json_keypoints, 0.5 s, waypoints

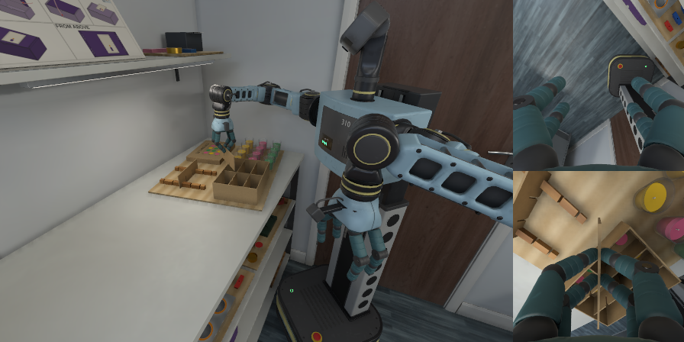R 406 -349 154, 1 0 -100, -99 -15 0, 0, tips 19 -6 131, 19 8 131, -19 7 131, -19 -7 130. L 331 330 209, 0 0 -100, 0 -100 0, 76, tips 19 46 131, 19 -46 131, -19 -46 131, -19 46 131. Base. Camera 597 577 555, -30 -82 -48, -94 34 1
{"right": {"points": [405.2, -348.5, 274.3, 415.7, -347.3, 154.4, 395.9, -350.2, 154.3], "thumb": [18.6, -5.9, 130.8], "index": [18.6, 7.8, 130.7], "middle": [-18.6, 7.2, 130.6], "ring": [-18.6, -6.7, 130.4]}, "left": {"points": [331.5, 330.5, 328.8, 331.0, 282.0, 208.9, 331.1, 378.5, 208.7], "thumb": [18.6, 46.4, 131.2], "index": [18.6, -46.3, 131.0], "middle": [-18.6, -46.1, 131.2], "ring": [-18.6, 46.2, 131.5]}, "base": [0.0, 0.0, 0.000]}

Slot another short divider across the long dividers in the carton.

{"right": {"points": [337.3, -319.9, 270.2, 345.0, -314.3, 150.2, 329.0, -326.3, 150.2], "thumb": [18.6, 4.2, 126.0], "index": [18.6, -7.8, 123.1], "middle": [-18.6, -7.0, 123.3], "ring": [-18.6, 6.9, 123.5]}, "left": {"points": [331.8, 330.7, 328.7, 331.5, 282.4, 208.8, 331.6, 378.5, 208.6], "thumb": [18.6, 46.2, 131.3], "index": [18.6, -46.0, 131.1], "middle": [-18.6, -46.8, 131.5], "ring": [-18.6, 46.6, 131.5]}}
